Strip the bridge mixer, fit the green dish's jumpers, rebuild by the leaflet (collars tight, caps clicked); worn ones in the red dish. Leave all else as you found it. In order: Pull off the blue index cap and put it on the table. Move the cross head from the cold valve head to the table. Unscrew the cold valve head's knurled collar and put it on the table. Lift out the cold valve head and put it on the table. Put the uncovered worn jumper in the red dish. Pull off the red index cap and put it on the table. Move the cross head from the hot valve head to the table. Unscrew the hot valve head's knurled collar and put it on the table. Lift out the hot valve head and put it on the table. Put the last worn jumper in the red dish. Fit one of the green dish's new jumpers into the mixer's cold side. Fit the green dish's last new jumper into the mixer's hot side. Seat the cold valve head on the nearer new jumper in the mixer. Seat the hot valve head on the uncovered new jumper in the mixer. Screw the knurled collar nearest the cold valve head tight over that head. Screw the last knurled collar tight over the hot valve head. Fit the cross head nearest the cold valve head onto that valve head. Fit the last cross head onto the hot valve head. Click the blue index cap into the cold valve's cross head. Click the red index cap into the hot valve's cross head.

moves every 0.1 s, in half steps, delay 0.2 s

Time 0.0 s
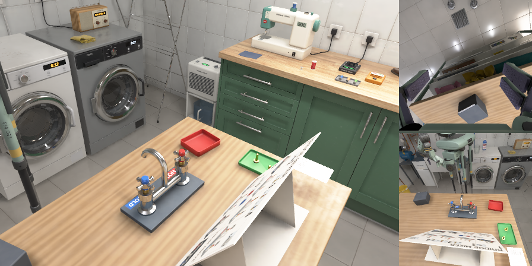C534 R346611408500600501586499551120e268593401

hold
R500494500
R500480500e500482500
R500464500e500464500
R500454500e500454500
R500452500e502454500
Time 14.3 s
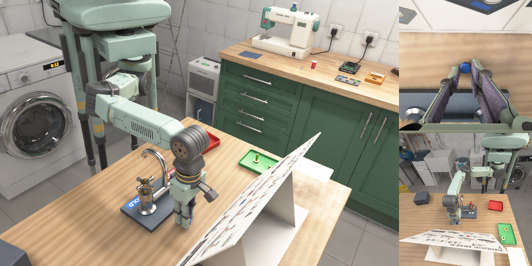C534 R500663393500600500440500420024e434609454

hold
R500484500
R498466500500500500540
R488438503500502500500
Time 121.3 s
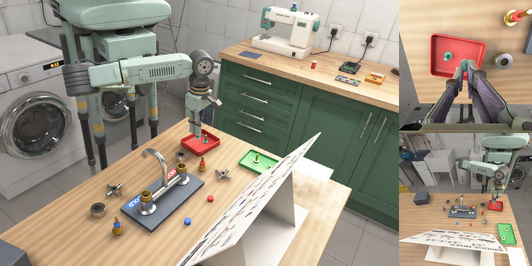C534 R506648479500600500441500419007e418597461

R500532500
R500528500
R500522500
R500516500
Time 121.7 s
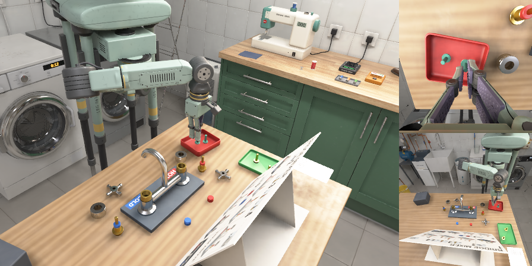C534 R506654479500600500441500419007e418600460

R500508500500500500512
R500504500
hold
hold
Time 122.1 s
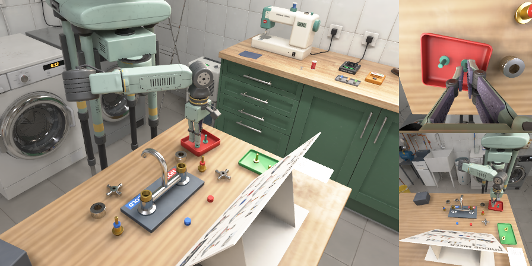C534 R506657479500600500441500419007e418601459

hold
hold
R501484498
R503470497500502500503
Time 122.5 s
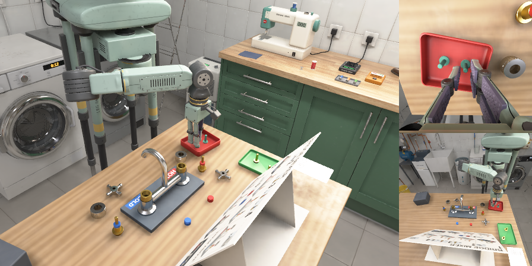C534 R506658479500600500441500419019e418601459

R512462497
R527464491
R555476480
R577490472
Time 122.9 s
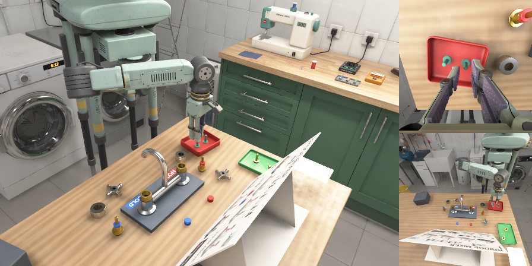C534 R508651478500600500440500420022e419599460

R591498468
R595500467
R596500465
R596502465
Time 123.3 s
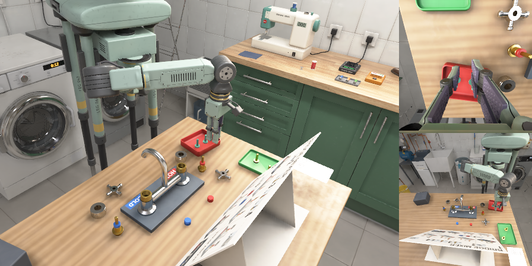C534 R525649472499600501441500420022e433596458

R596502465
R592500466
R579500471497500497500
R562500478
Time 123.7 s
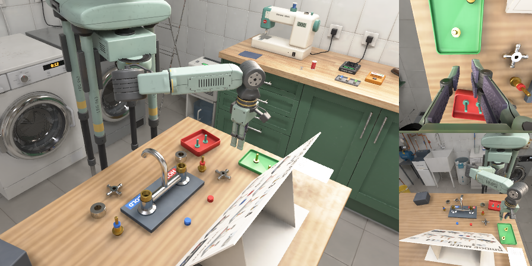C534 R548649464499600501441500420022e459598458

R543500483
R526502489
R511502495
hold
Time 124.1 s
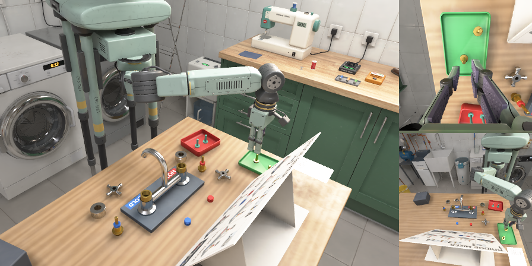C534 R557649461500600501441500419022e467599460

hold
hold
R497512505
R496524507
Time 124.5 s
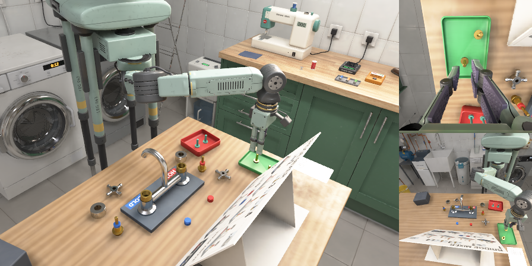C534 R558650460500600500441500420022e468600460

R497532505
R500532502
R500524500
R500516500
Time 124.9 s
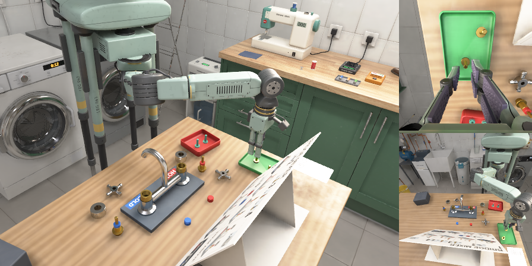C534 R558655461500600500441500419022e467601459

hold
R500502500
R500500500500500500478
hold
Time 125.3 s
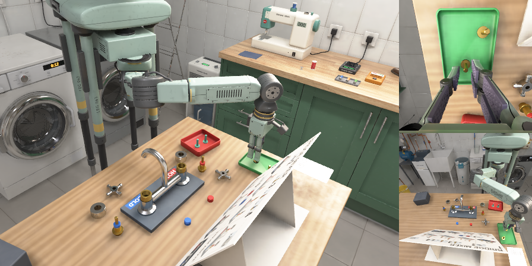C534 R558658461500600500441500420022e467603459

hold
hold
hold
hold
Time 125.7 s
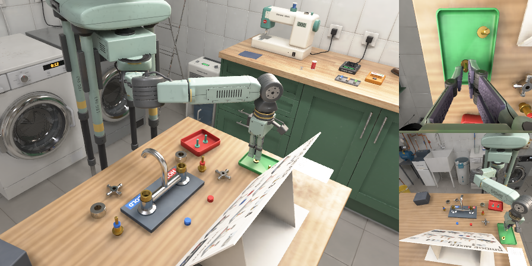C534 R558658461500600500441500420008e467603459

hold
hold
hold
hold
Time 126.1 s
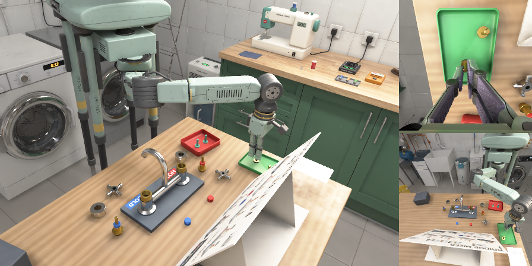C534 R558658461500600500441500420007e467603459

R495484497
R488470493
R467460477
R447460462
R430458452e438490491
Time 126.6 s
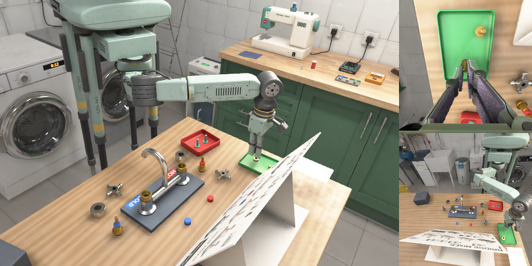C534 R557654461500600500441500420007e466601459

R422458446
R420460444
R422460446
R422460444
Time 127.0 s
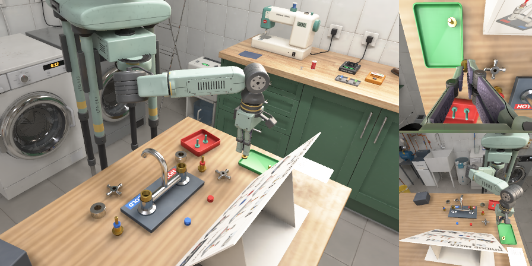C534 R541644449501600500441501420007e449598457

R420460444
R420460444
R422460446
R422460444500500502500
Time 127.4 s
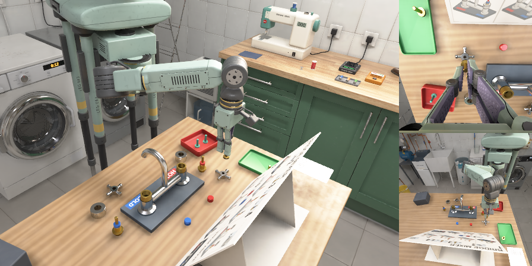C534 R523636437501600500441501419007e436595458

R422460444
R420460444
R420460446
R422462446
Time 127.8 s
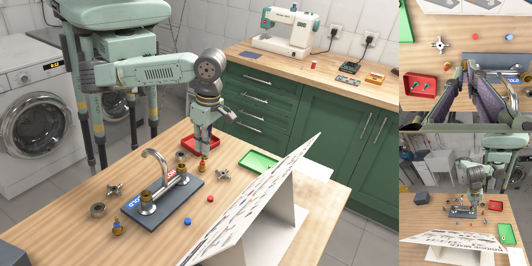C534 R508628426501600501441501419007e429594460

R422464444
R424482445499500502500
R430508452
R437542456
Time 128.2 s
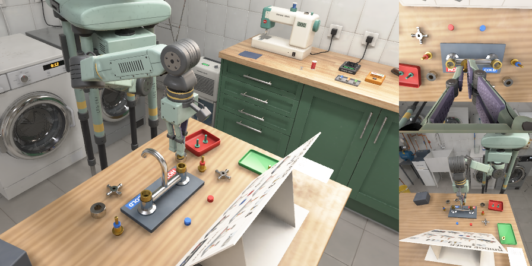C534 R489619412501600501441501419007e421592463

R444566459
R457568468
R465556476
R478536485
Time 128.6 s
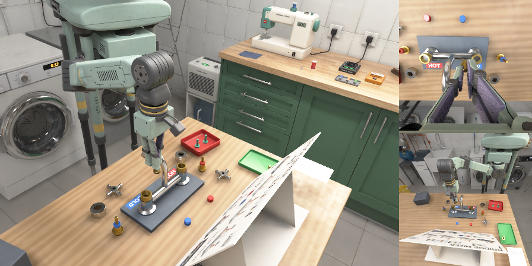C534 R477627404500600500441500419007e415596462

R487524489
R495510495
hold
hold
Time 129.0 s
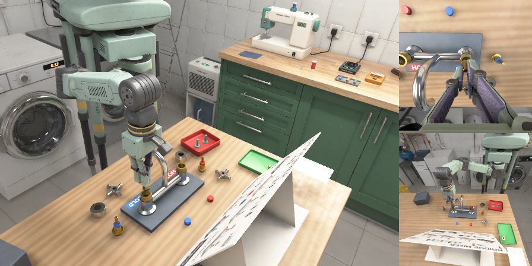C534 R472636400500600500441500419007e411601462

R500500500
hold
R500502500
R500504500
R500506500
R500508500
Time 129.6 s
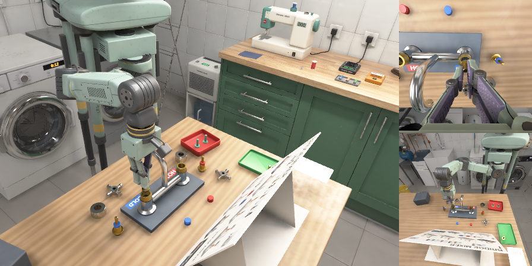C534 R472636400500600500441500419007e411601462

R500510500
R500512500
R500510500
R500510500
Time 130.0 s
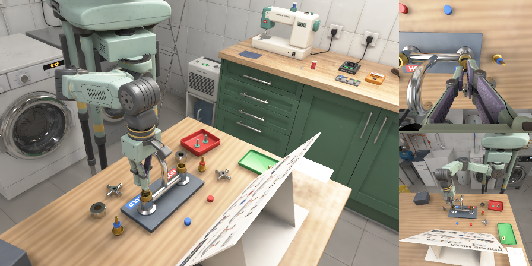C534 R472638400500600500441500419007e410602462

R500510500
R500510500
R500510500
R500512500
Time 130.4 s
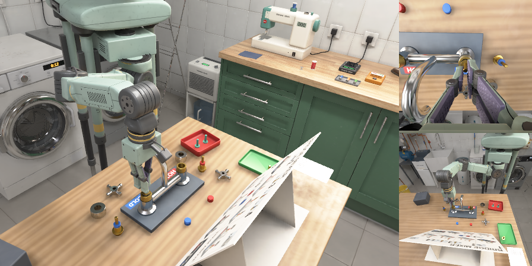C534 R472640400500600500441500419007e409603461

R500512500
R500510500
R500506500
R500504500500500500512
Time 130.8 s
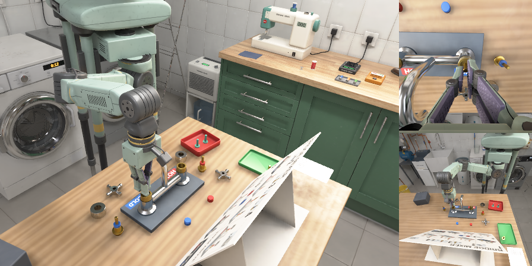C534 R472643400500600500441500419007e409604461

hold
hold
hold
hold
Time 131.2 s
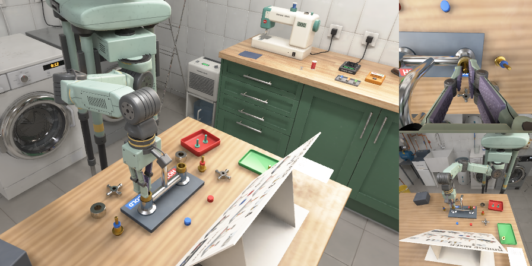C534 R472644400500600500441500419015e409605461

hold
R500484500
R502466501500500500503
R515440509
R529424515
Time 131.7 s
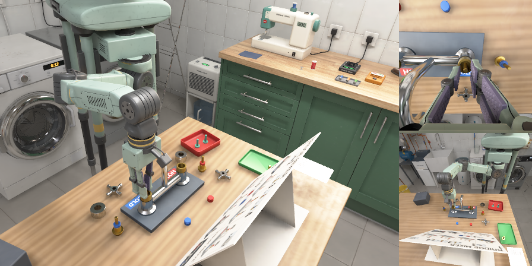C534 R471643400500600500441500419019e409604461

R542420520
R554428527
R564456531
R575484536
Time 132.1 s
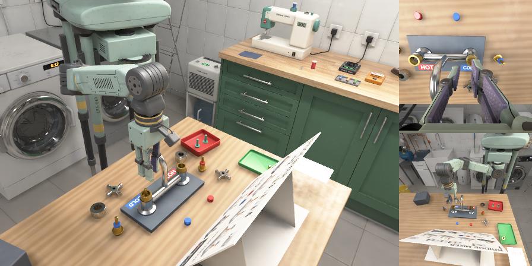C534 R477628403500600500441500419022e416597462

R582508539
R591522543
R592528545
R592528547
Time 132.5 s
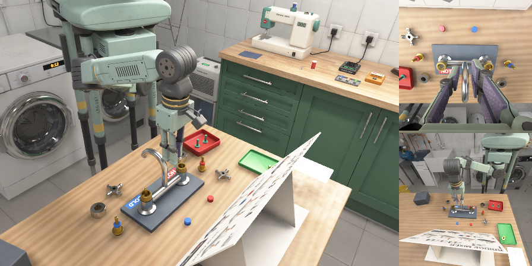C534 R493623411499600500441500419022e425593461

R592528545500500498500
R594530544
R594530544
R592528545
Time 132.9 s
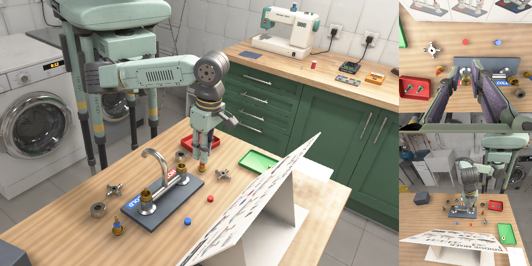C534 R513628420499600500441499419022e436594459

R592528545
R590528545
R592528545
R591528543
